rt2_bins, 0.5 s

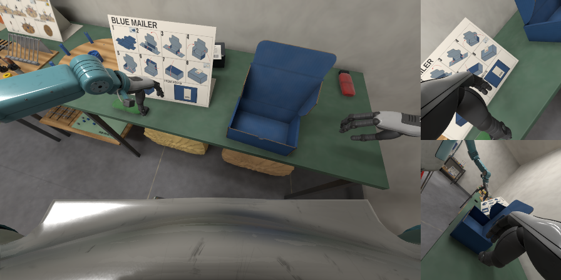R 357 -432 955, 20 32 -93, 43 82 38, 33, tips 15 23 124, 21 71 125, 4 71 125. L 510 220 914, -1 1 -100, -88 47 1, 88, tips 15 5 124, 21 -99 125, 4 -98 125. Base. Head 0 63. Camera 122 0 1368, 45 0 -89, 0 -100 0

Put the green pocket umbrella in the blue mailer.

0 128 128 128 128 128 128 168 128 128 128 128 128 128 128 128 128 165 214 112 128 127 154 20 128 128 128 128 128 128 128 128 128 128 128 128 128 128
